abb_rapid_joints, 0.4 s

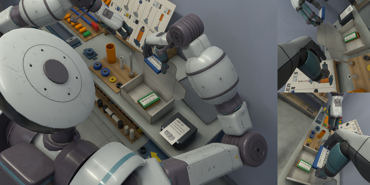R joints 98 31 -40 120 85 -96 7, 578 -6 1168, 2 -1 -100, 32 95 0, 85, tips 22 6 153, 30 111 155, 6 112 154. L joints 107 69 -59 120 97 -66 -38, 651 244 1140, 42 6 -91, -16 99 0, 36, tips 21 -30 153, 30 -86 154, 6 -86 154. Torso joints 420. Base. Camera -40 -378 1895, 49 36 -79, 59 -81 0
T_ROB_R: MoveAbsJ [97.5,31.1,-40.0,120.4,85.4,-95.8,7.0], vmax, fine, tool0;
T_ROB_R: g_MoveTo 85.2;
T_ROB_R: Set_thumb [21.6,6.0,153.4];
T_ROB_R: Set_index [30.0,111.3,154.8];
T_ROB_R: Set_middle [6.1,111.8,154.4];
T_ROB_L: MoveAbsJ [106.8,69.4,-58.7,120.5,97.3,-65.6,-38.0], vmax, fine, tool0;
T_ROB_L: g_MoveTo 35.7;
T_ROB_L: Set_thumb [21.4,-29.8,152.9];
T_ROB_L: Set_index [29.7,-86.0,154.4];
T_ROB_L: Set_middle [6.1,-85.8,154.5];
Set_torso [419.8];
Set_base [0.0,0.0,0.0];

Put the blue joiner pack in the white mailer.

T_ROB_R: MoveAbsJ [89.2,31.3,-44.7,123.8,77.1,-90.3,6.1], vmax, fine, tool0;
T_ROB_R: g_MoveTo 70.7;
T_ROB_R: Set_thumb [22.2,15.7,153.5];
T_ROB_R: Set_index [29.9,105.2,155.1];
T_ROB_R: Set_middle [6.1,108.5,154.4];
T_ROB_L: MoveAbsJ [106.9,69.4,-58.7,120.5,97.2,-65.7,-37.9], vmax, fine, tool0;
T_ROB_L: g_MoveTo 35.8;
T_ROB_L: Set_thumb [21.5,-29.7,152.9];
T_ROB_L: Set_index [29.6,-86.2,154.2];
T_ROB_L: Set_middle [6.0,-85.1,154.5];
